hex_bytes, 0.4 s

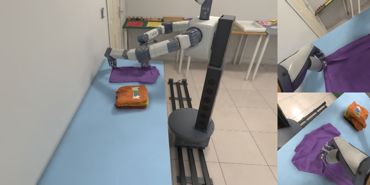R 75 738 1565, 8 94 33, 7 32 -94, 0, tips 15 43 122, 20 57 125, 4 53 124, -12 52 121, -27 53 109. L -205 779 1607, 6 99 14, 7 13 -99, 0, tips 16 -44 122, 21 -57 125, 4 -55 124, -13 -53 122, -28 -55 109. Base. Camera 816, 0 55 84, 100 -1 0

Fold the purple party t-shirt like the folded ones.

7C99218A186180B809FFF8008008008008008008008008008008008008008008007FB87A82683E803803FFF800800800800800800800800800800800800800800800800800800
